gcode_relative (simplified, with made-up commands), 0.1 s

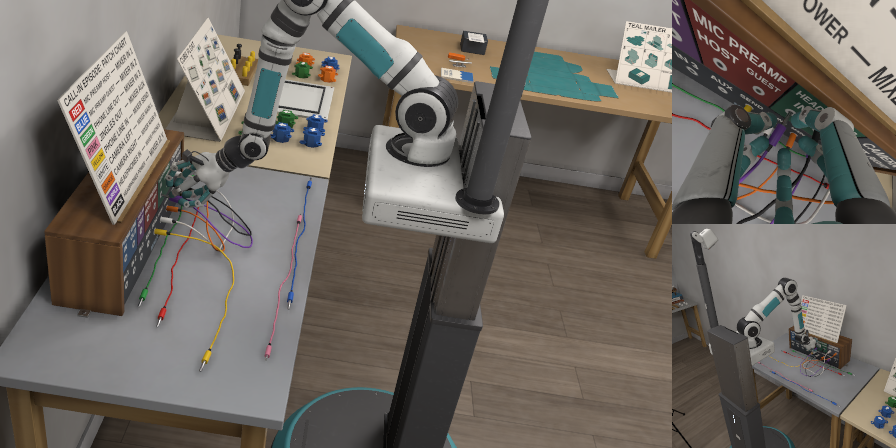R 624 -96 153, 73 0 -68, -21 -95 -22, 39, tips 0 -28 146, 26 -8 147, 16 22 146, -16 22 146, -26 -9 146. Camera 221 1493 1169, 0 -84 -55, -99 -8 13

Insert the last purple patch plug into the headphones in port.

G91 G1 X-2.0 Y1.0 Z-2.1 A0.1 B-1.5 C-0.5 S39.2
